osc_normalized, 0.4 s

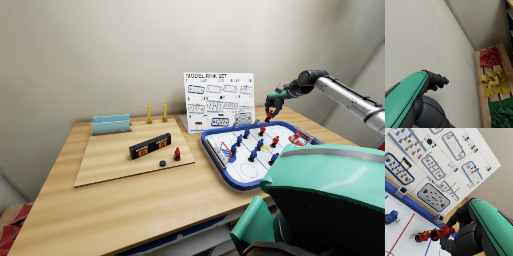R 260 -767 153, -8 -15 -99, 87 -49 1, 7, tips 15 33 124, 15 64 125, 7 45 62, -10 43 56, -22 42 51. L 314 463 233, 0 0 -100, -100 0 0, 96, tips 15 12 123, 21 -106 124, 4 -106 125, -13 -107 122, -28 -104 102. Base. Head -46 29. Camera 126 -65 440, 54 -63 -56, -71 -70 10

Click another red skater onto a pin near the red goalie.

[-0.325, -0.277, -0.268, -0.005, -0.002, 0.053, 1.00, 0.000, 0.000, 0.000, 0.000, 0.000, 0.000, 0.000, 0.000, 0.000, 0.000, 0.000, 0.000, 0.000, 0.000, 0.000, 0.000, 0.000, 0.000, 0.000, 0.000, 0.000, -1.00, 0.000, 0.000, 0.000, 0.000, 0.000, 0.000, 0.000, 0.000, 0.000, 0.000, 0.000, 0.000, 0.000, 0.000, 0.000, 0.000, 0.000, 0.000, 0.000, 0.000]
